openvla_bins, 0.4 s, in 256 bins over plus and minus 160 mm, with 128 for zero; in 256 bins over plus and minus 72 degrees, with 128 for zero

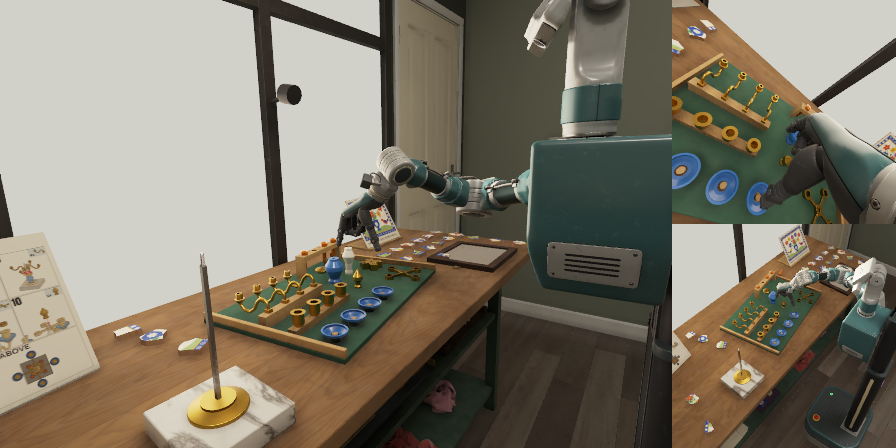R 54 52 945, 4 98 19, -81 -8 59, 71, tips 15 -12 123, 16 105 124, 6 44 80, -10 39 72, -21 37 69. Base. Camera 399, -4 -98 -19

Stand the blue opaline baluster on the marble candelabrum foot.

124 123 136 127 131 130 163 128 135 129 128 121 129 128 128 125 128 129 125 128 128 126 128 128 128
